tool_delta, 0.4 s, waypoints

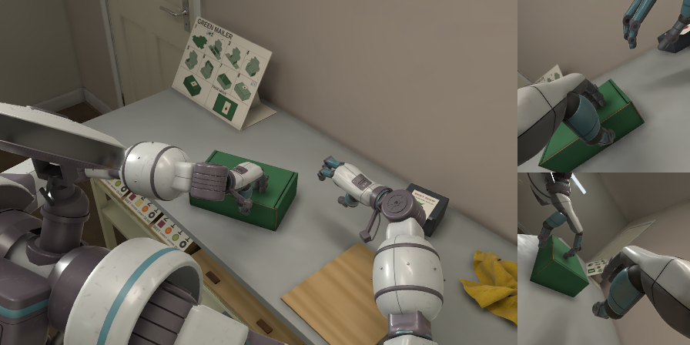R 223 904 1049, -20 73 66, -58 -63 52, 61, tips 22 17 153, 30 97 155, 5 100 154. L 3 961 1061, 14 96 25, -47 28 -84, 62, tips 21 -19 154, 30 -99 155, 6 -103 155. Base. Camera 1059, 1 63 77, 100 -2 0

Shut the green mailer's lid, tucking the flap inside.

R467461470508480538501t500500500i500501500m501500500 L500505512499500500503t500503500i500498500m500504499
